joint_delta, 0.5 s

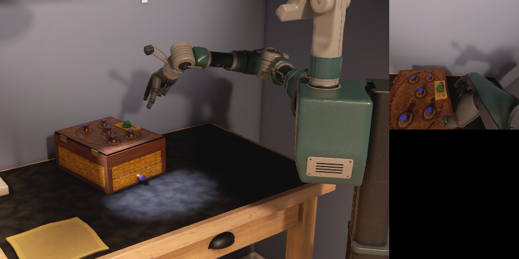R joints 93 71 -83 106 -129 85 -70, 591 -384 255, 41 16 -90, 37 -93 1, 51, tips 15 1 124, 15 92 125, 6 43 74, -10 40 66, -22 39 60. Torso joints 743. Camera 148 1267 759, 16 -93 -34, -99 -17 0

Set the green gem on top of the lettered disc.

done
